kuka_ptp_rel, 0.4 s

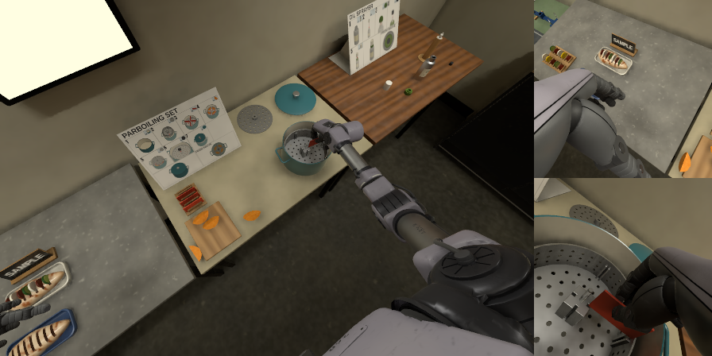R joints 14 30 64 38 -40 -13, 536 -534 115, 8 -2 -100, 99 -7 9, 0, tips 15 40 124, 21 54 125, 5 52 125, -12 42 56, -28 40 51. L joints -11 99 134 73 -66 118, 426 385 446, 3 -51 -86, -47 -77 44, 96, tips 15 12 123, 26 -105 124, 5 -106 125, -16 -106 122, -40 -102 103. Torso joints 693. Base. Head -35 66. Camera 209 -34 933, 33 -23 -91, -57 -82 0

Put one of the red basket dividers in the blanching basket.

R: PTP_REL {A1 0.63, A2 -0.61, A3 -2.04, A4 0.44, A5 1.17, A6 -1.45}
R: SET_middle({middle_x 0.0, middle_y -0.9, middle_z -0.5})
R: SET_ring({ring_x -0.1, ring_y 1.0, ring_z 0.1})
R: SET_little({little_x -0.2, little_y 0.9, little_z -0.9})
L: PTP_REL {A1 0.04, A2 -0.09, A3 0.01, A4 -0.02, A5 -0.10, A6 -0.03}
